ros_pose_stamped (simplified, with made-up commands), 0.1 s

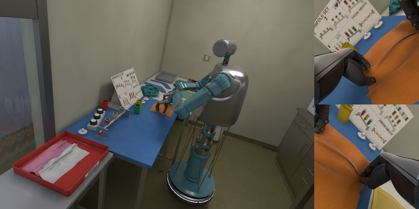R 447 -160 16, 1 0 -100, 100 2 1, 0, tips 15 32 123, 21 44 124, 4 45 124. L 436 34 16, 3 0 -100, -100 -2 -3, 32, tips 15 -18 125, 22 -66 126, 4 -64 125. Base. Camera 120 1441 724, 23 -88 -41, -93 -32 17
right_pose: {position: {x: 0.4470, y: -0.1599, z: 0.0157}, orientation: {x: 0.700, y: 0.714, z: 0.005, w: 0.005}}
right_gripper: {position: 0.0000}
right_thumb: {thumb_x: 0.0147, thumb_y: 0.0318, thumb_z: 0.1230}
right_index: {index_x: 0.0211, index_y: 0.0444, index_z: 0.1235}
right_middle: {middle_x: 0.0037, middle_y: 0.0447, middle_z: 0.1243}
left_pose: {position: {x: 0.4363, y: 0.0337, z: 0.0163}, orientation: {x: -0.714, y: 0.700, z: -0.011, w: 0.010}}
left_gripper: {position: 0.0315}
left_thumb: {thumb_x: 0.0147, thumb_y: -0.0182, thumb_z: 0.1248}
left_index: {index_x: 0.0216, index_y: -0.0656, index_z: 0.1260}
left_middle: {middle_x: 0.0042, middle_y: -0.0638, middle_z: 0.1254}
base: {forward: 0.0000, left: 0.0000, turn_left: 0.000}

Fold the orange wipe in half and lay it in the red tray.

right_pose: {position: {x: 0.4470, y: -0.1594, z: 0.0133}, orientation: {x: 0.700, y: 0.714, z: 0.004, w: 0.005}}
right_thumb: {thumb_x: 0.0187, thumb_y: 0.0606, thumb_z: 0.1109}
right_index: {index_x: 0.0178, index_y: 0.0267, index_z: 0.1133}
right_middle: {middle_x: 0.0053, middle_y: 0.0363, middle_z: 0.1193}
left_pose: {position: {x: 0.4352, y: 0.0345, z: 0.0132}, orientation: {x: -0.714, y: 0.700, z: -0.009, w: 0.009}}
left_gripper: {position: 0.0196}
left_thumb: {thumb_x: 0.0151, thumb_y: -0.0251, thumb_z: 0.1248}
left_index: {index_x: 0.0211, index_y: -0.0585, index_z: 0.1260}
left_middle: {middle_x: 0.0042, middle_y: -0.0587, middle_z: 0.1253}
base: {forward: 0.0000, left: 0.0002, turn_left: 0.000}
